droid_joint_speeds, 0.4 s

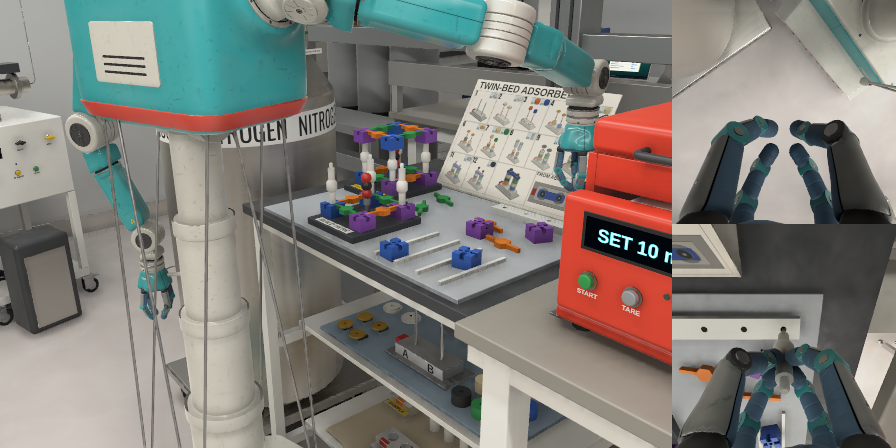R joints 49 61 -62 50 -93 70 -34, 499 -559 977, 0 -1 -100, -86 -51 0, 9, tips 0 -11 122, 11 0 122, 0 12 122, -12 0 122. L joints -2 29 -71 51 -160 24 -36, 82 341 592, 0 0 -100, 0 -100 0, 20, tips 0 17 123, 17 0 123, 0 -17 123, -17 0 123. Torso joints 649. Base. Camera -755 -1005 1361, 71 62 -34, 64 -76 -4

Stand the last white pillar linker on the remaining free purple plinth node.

[0.06, 0.36, 0.04, 0.65, 0.03, 0.20, 0.36, 1.00, 0.000, -0.006, 0.004, 0.005, 0.000, 0.005, 0.000, 0.005, 0.003, -0.003, 0.000, 0.001, 0.00, 0.00, 0.00, 0.00, 0.00, 0.00, 0.00, 0.84, 0.000, 0.000, 0.000, 0.000, 0.000, 0.000, 0.000, 0.000, 0.000, 0.000, 0.000, 0.000, 0.000, 0.000, 0.000, 0.000]
